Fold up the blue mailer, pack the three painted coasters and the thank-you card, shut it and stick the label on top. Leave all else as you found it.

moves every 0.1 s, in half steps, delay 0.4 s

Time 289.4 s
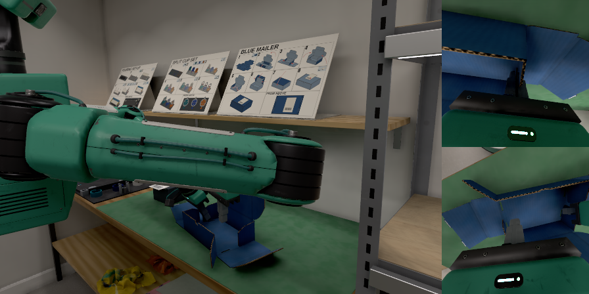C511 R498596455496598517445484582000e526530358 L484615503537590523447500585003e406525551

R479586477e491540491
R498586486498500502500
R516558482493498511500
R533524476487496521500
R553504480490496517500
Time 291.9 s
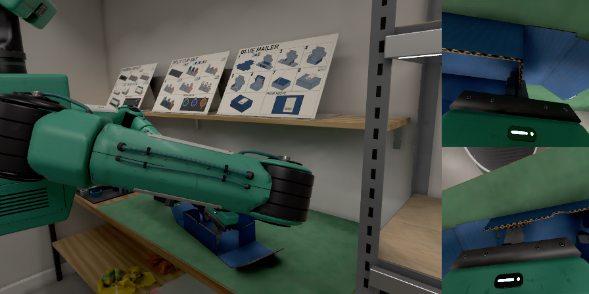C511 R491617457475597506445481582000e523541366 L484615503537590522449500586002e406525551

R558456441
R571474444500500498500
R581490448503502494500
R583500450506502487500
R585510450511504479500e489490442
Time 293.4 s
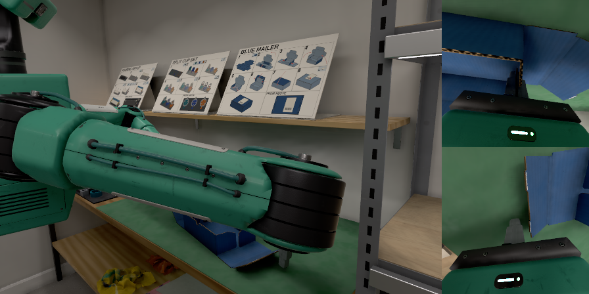C511 R538616427490598514445483582000e522533334 L484615503537590522448500586002e406525551

R498496502
hold
hold
hold
R492492515504502502500
R484484528508502503500
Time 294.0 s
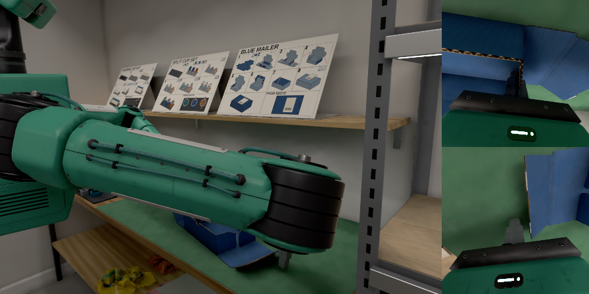C511 R538616428490599514445483582000e522534334 L484615503537590522448500586002e406525551

R477468536520504498500
R476452535535508492524
R478448530542510489500
R480452528546512489540
R478466532545514491530
R475480537545514493536
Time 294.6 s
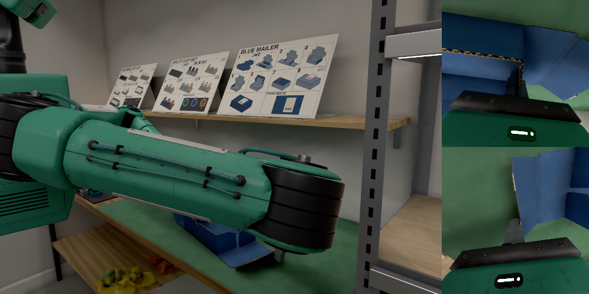C511 R536612432490597522447476581000e521534333 L484615503537590522448500586002e406525551

R473500541543516495500e484526480
R473514541541518495511
R469518542539516497500
R467516542534516498488
R472510535525516493500
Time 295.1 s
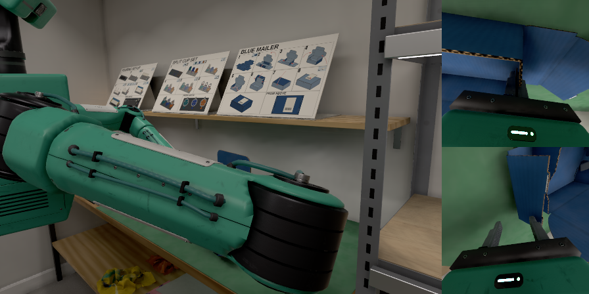C511 R530602441504581559453449572071e516536320 L484615503537590522448500586002e406525551

R479506526514516488488
R483498524503510488500
R483490526495504491496
R477482538487502492500
R470480551479500487500
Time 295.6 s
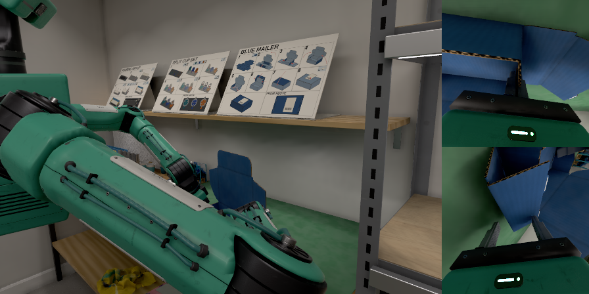C511 R523605451518557580461429559069e509552317 L484615503537590522448500586002e406525551

R467488556474500485500
R472496547470500482495e525508588
R483508526468500480500e523500575
R488516513468498480490e516500562
R491524505470498480500e511502556
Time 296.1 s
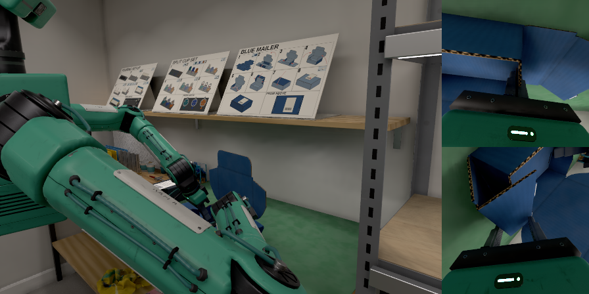C511 R517602459527559576457437565055e509561326 L484615503536590523448500585002e406525551

R493526505470498482490e510502554
R498530500472498484490e507502545
R498530500475498487490e503502539
R503526494479500489490e502500531
R503522492481498492490
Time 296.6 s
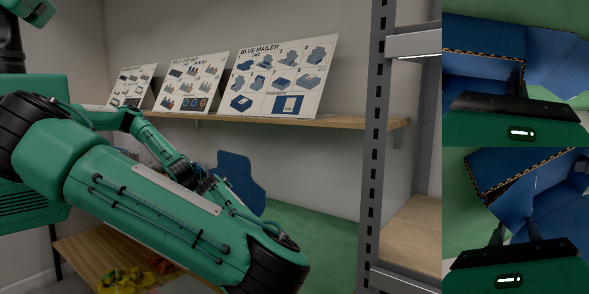C511 R515603464541572556448467579044e514561344 L484615504536591523447499585003e406525551

R505518489483498492490 L499504494498504502500
R508518485487500494490 L501496494495504505500
R506518487490500497500 L501494494493502509500
R503518490494500499492 L503492494493502511500
R501516494496500501492 L501494494493500507500
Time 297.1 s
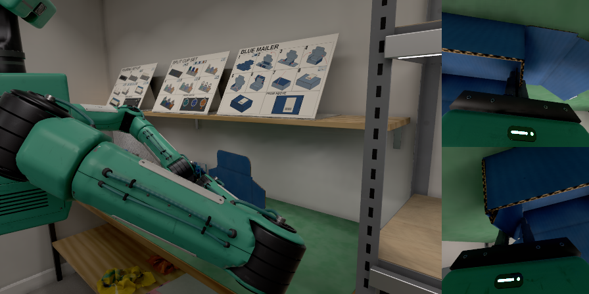C511 R516608462551576540445493583023e515560352 L484615504536590523447499585003e406525551

R500516496
R499524496
R499532496
R499532496
R500524498496502500496
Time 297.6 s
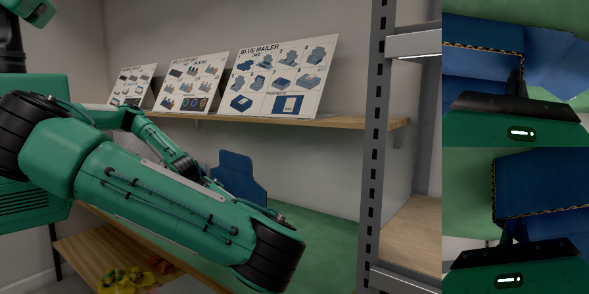C511 R517610461553576537444499583011e516560353 L484614504531593520448499585003e407523551

hold
R498516498496500500497
hold
hold
hold
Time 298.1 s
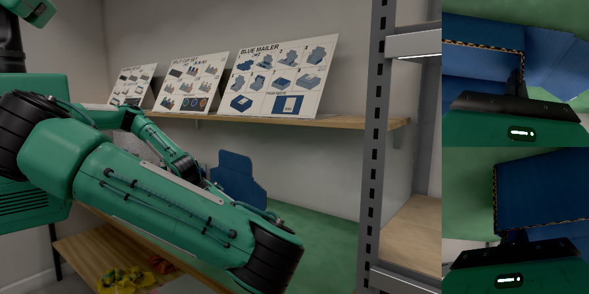C511 R517612460554576537445499583009e515561353 L484614504531593520448499585003e407523551

R498526500
R498538500
R498546500496500500504
R500550498496502500500
R500546498
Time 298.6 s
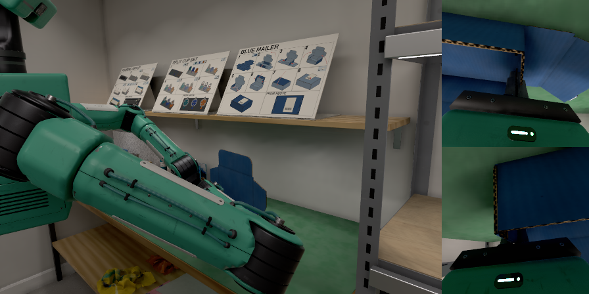C511 R517612460554576536444499583009e515561353 L484614504531593520448499585002e407523551

hold
hold
hold
hold
R502538500501502492510
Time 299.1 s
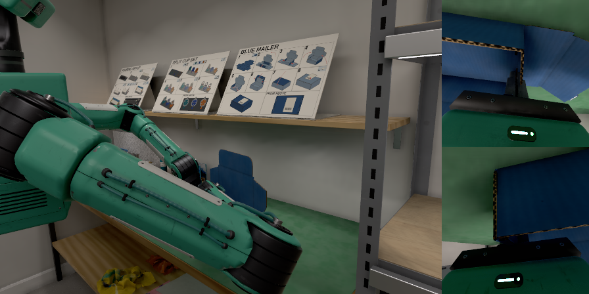C511 R517614460551578535444499583010e515562353 L484614504530593520448499585002e407523550

R502536500501502492509 L502496496498502500516
hold
hold
R506534499503502490500
R506532499 L500494500
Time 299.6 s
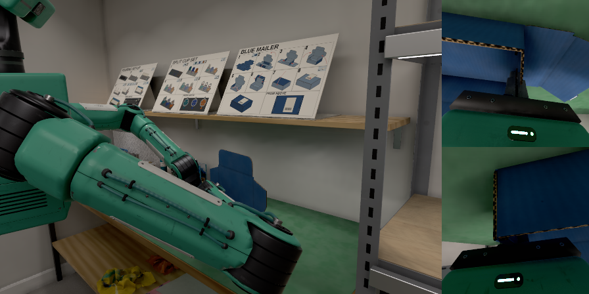C511 R517614460551579535444499583015e515562353 L484614504530593519447499585002e407523550

R506520499e496508501 L498460502500496498500
R506510499e500504502 L494424503499492496500
R506508499 L489414511492494499500e465452522
Re496508500 L481426524481498504500e446456528
Re496506501 L470454549477502507500e425472535
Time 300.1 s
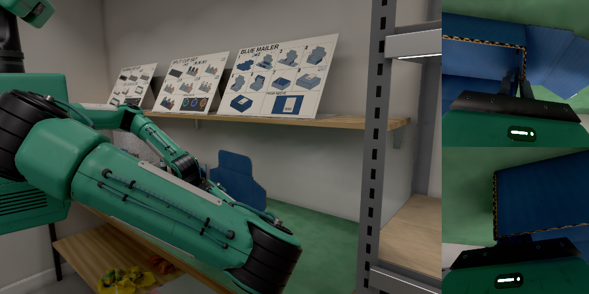C511 R516615460549580535444499583018e515562353 L484613503530594518448500586018e407523551

L457484569477502509482e413492534
Re496504501 L450506578478502511500e414504530
L448518578480502514500e427510523
L453524575479504520500e446512515
L459528574481506522500
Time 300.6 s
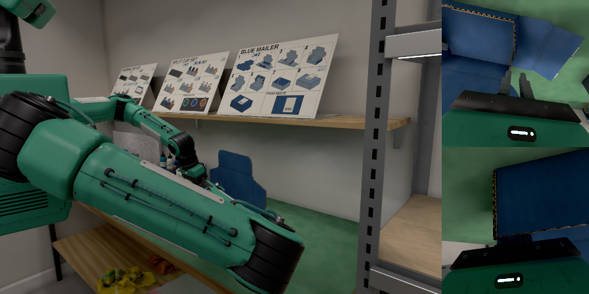C511 R517614461552578535444499583018e515561354 L480595509529595509445509583018e395513557

L467538573486504518500
L476550566493502511500
L491570539
L503578512e525536493
L504552499e521520495
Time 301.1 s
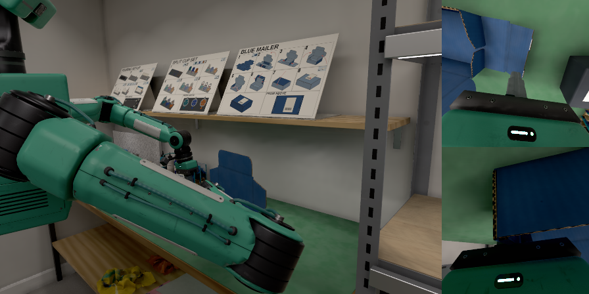C511 R517614461552578535444499583018e515561353 L467600529514598489446517582000e377515562

L502518496
hold
hold
L514494484496498498500
L526484469493496493500
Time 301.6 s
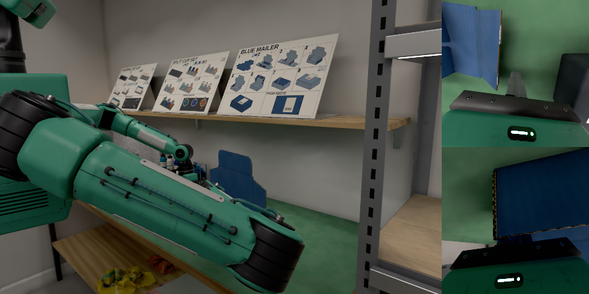C511 R517614461552578535444499583018e515561353 L465616538509598485446518582000e377522562

L529466461493494479500
L525450463494492465524
L520448468495490457500
L518454472493488455540
R502514498 L520466468489486454526e451510504
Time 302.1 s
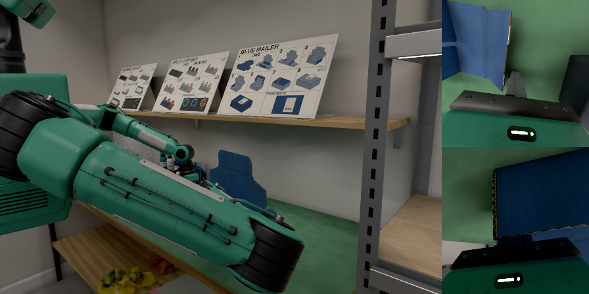C511 R517614461552578535444499583018e515561353 L468615535512598483445521581000e379523562

L523480462489486456532
L525500459489484458500
L525514459487484460512
L526518455486484464500
L524516455488484466488
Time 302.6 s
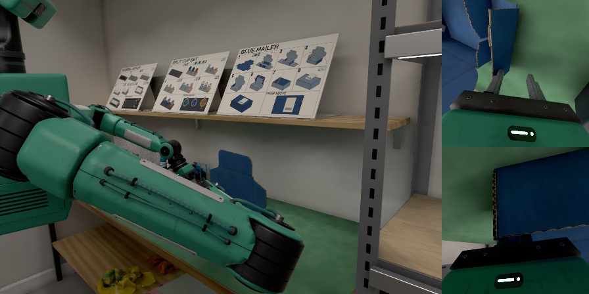C511 R517614461552578535444499583018e515561353 L474603527549585481449545573050e365523564

L521510462497484473500
L515506474504484482476
L515498478509488493500
L517490474510494503496
L526482465513498508500
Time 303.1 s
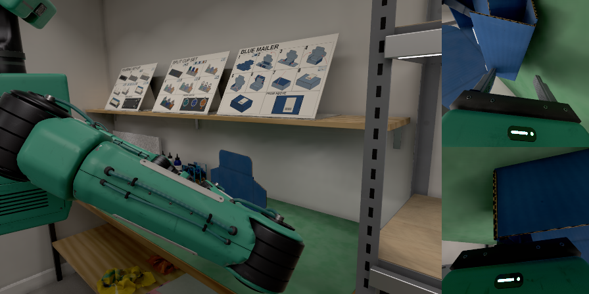C511 R517614461552578535444499583018e515561353 L481605516578560484459569560082e357543560

L534480454519500512500e575496497
L534486450524500517500e592494493
L530494455528500520495e594494487
L518508472530500522500
L506518485530502522490
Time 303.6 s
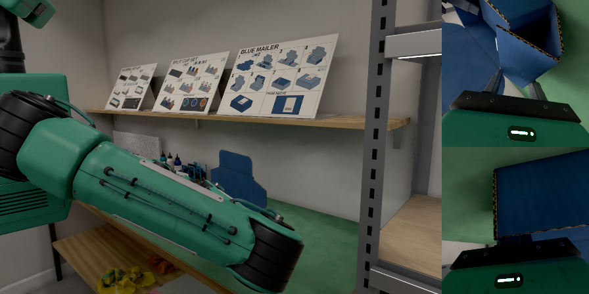C511 R517614461552578535444499583018e515561353 L486603509582557495458566562055e361555555

L499524490530502522500
L497528492528502522490
L497532496524502521490
L496532498520502519490e542496487
L496528503518500516490
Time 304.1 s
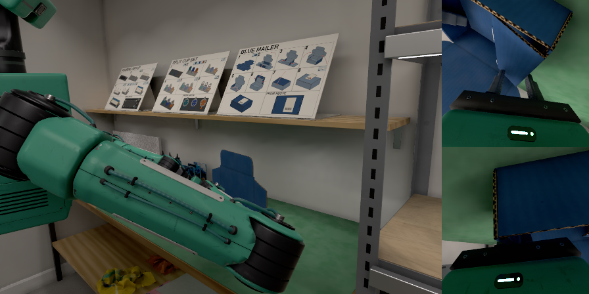C511 R517614460552578536444499583019e515560353 L491603502571570512448539576044e381553553

L493522505516500514490
L491516511514500514490
L488516515511500511490
L488514513507500507490
L491512509503500504492
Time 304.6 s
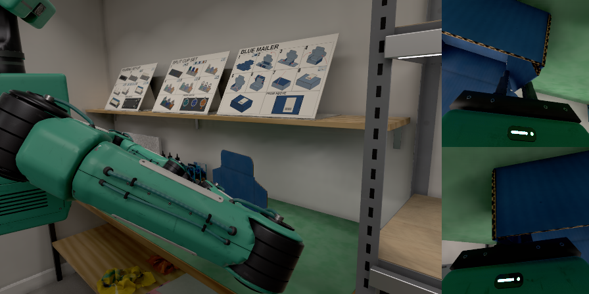C511 R517614460552578535444500583019e515561353 L490608503559575530444511582027e392552550

L493510507501500504493
hold
L495522505
L493534505
L495536505
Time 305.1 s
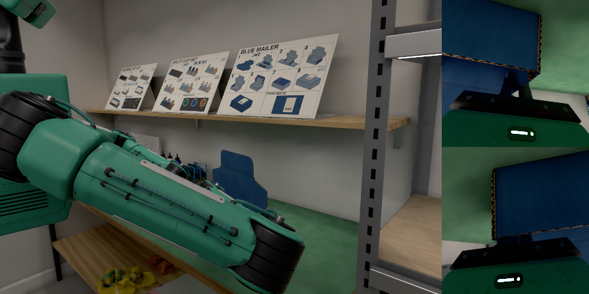C511 R517614460552578535444500583018e515561354 L489609504555576536444501583013e395551549

L495528505499498506496
hold
hold
hold
L496528503
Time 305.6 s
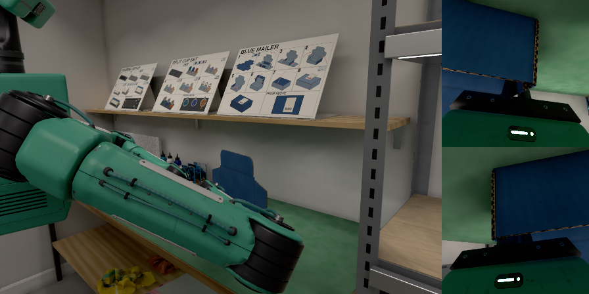C511 R517614460552578535444500583019e515561354 L489612505555575536445501583010e394553549

L496538503
L496546503e503514492
L498552504e501516492
L497548506e501520490
Le497522492
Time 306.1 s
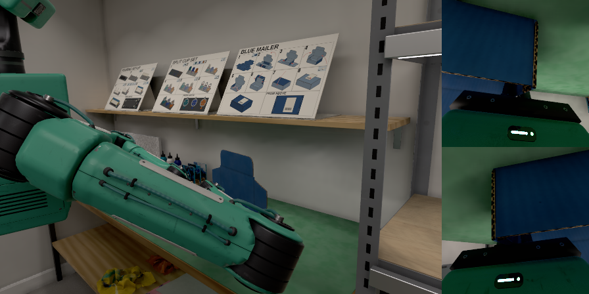C511 R517614460552578535444499583018e515561354 L488612505555576536445500584009e394553549

hold
hold
hold
L499540506502496496510
L499540506502496496509
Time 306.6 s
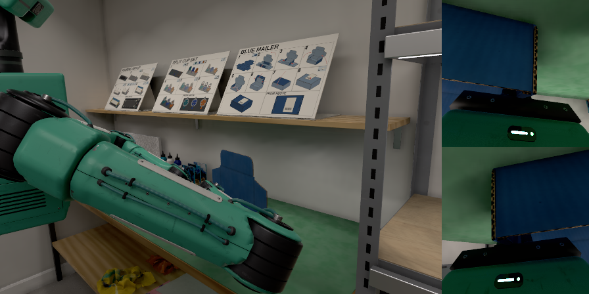C511 R517614460552578535444499583018e515561354 L488614505552578534445500584010e395553549

L499536506
hold
L501524508509498493510
L501482508
R502510498500502496512 L501432510507498493540e501470512
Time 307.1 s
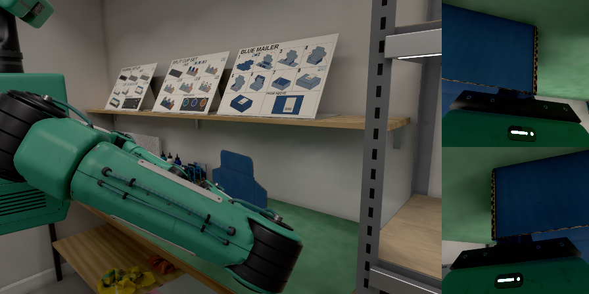C511 R517614460552578535444499583018e515561354 L488614504552579533445501583018e395553549

R502492498 L496388514505498493540e495448524
R502466498 L481384522505498495540e482442528
R502428500 L462402546502500496540e451446534
R501402494502502500500 L447422572502498498500e422446541
R504416464504508519500 L447430588502492500500e417452536
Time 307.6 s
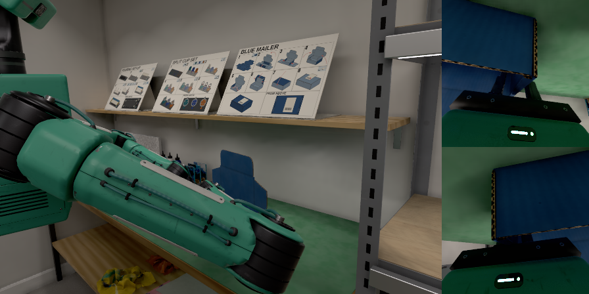C511 R517614460552578535445500583030e515561354 L488608505552578534444500583049e395550550

R514440435508516537500 L455432591500488500500e426454525
R518454434510520548500 L464448594500484500500e427464521
R515458447512520554500 L465468603502484500500e428472515
R509460463511522556500 L462486614502486500500e424476511
R505460472512522554500 L460498616502488498500
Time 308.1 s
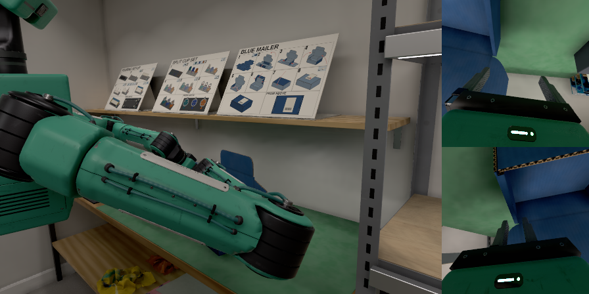C511 R517596458549580535447496585030e519553350 L478583520553576537442500581109e380535559

R502458480512522554500 L459504618504492497500
R503458488511520556500 L460506616506494497500
R504458497511520556500 L460508614506494497500
R506458503512522554500 L462512614507494495500e442492495
R507460505510522554500 L460516614509494493500e450490494
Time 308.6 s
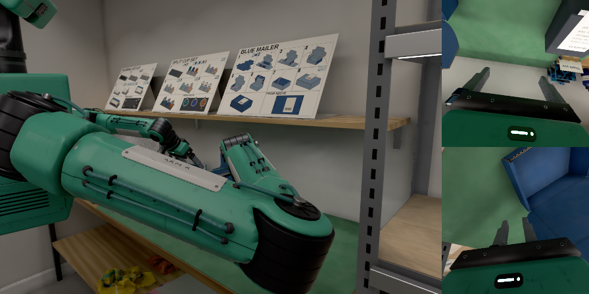C511 R521584445515592537474467591030e518545333 L468576549548576544432500573109e358527563

R509460507512520554500 L460518614509496491500
R511462509512520554500 L462524610507498491500
R509462511512522552500 L463530608509498491500
R508464517512522552500 L464536608509498491500
R507468523512522554504 L467536601509498491500
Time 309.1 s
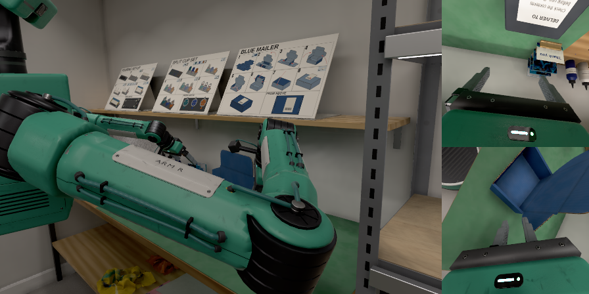C511 R523573445477585547513455588030e517545330 L458579580548571551428499569109e340525562

R507470529512522554500 L481522560
R505472529512520554500 L492506517
R500472530512520552500
R500474532512522552500
R497478538512522554500
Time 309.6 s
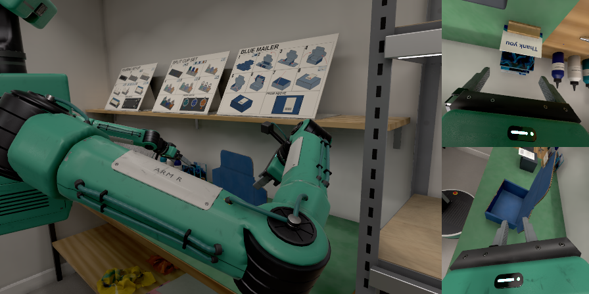C511 R525563449451561563552463577035e516549332 L448587610553563557427500568109e332527560

R497482538512520550500
R497488522508514531500
R497494506
hold
hold
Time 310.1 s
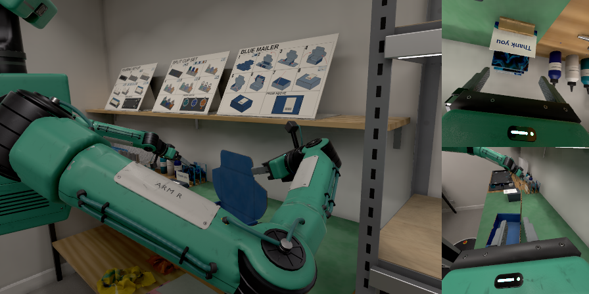C511 R526556459443526578578489561034e513559336 L447588612553562558426500568109e332527560

hold
hold
R499500496
R499500494
hold
hold
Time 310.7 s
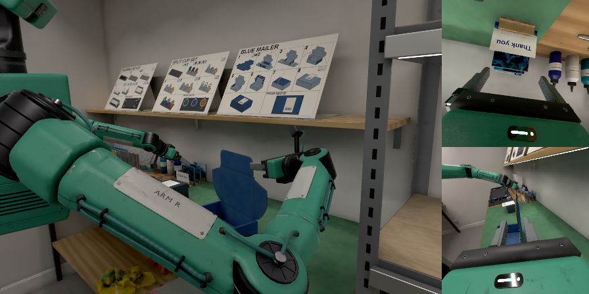C511 R526554462445516582583499556034e512562337 L447588612553562558426500568109e332527560

hold
L518516504498502500500e531504508
Re504496502 L537534511498502502500
L540542517498502504500
L530542518
L517526512498500502500
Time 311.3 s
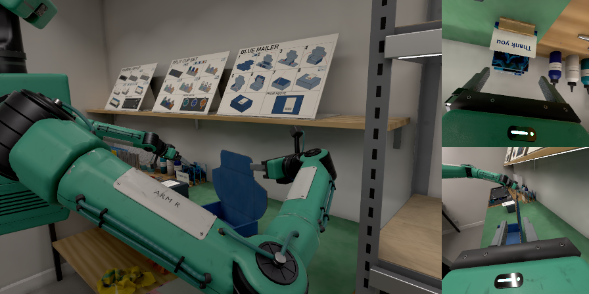C511 R526555461445516582583499556034e511562337 L447588612553562558426500568109e332527560

L506508503
hold
hold
L498498498500500500477
hold
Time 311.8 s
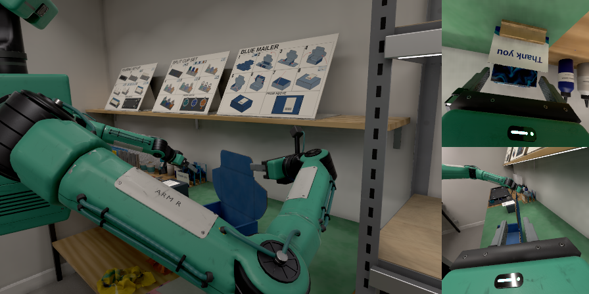C511 R526555462445516582583499556034e512562336 L456598617553564556427500569109e343530562

hold
hold
L498494500
L498482500
L500464498
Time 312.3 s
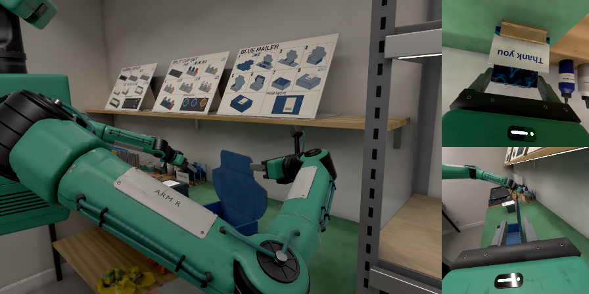C511 R526555461445516582583499556034e512562336 L456598617553565555427500569095e343530562

L500440498
L499424496
L497416494
L495422493
L497452496
L498482498
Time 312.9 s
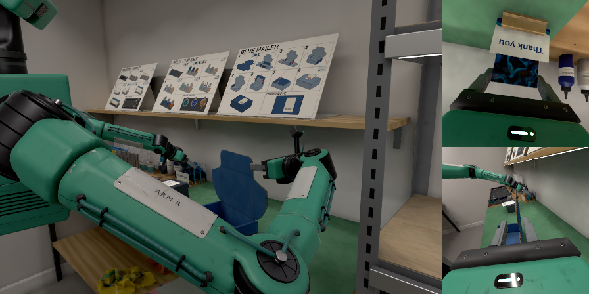C511 R526555462445516582583499556034e512562336 L456592617552565555427500569095e342528562

hold
hold
hold
L499496496
L506494470
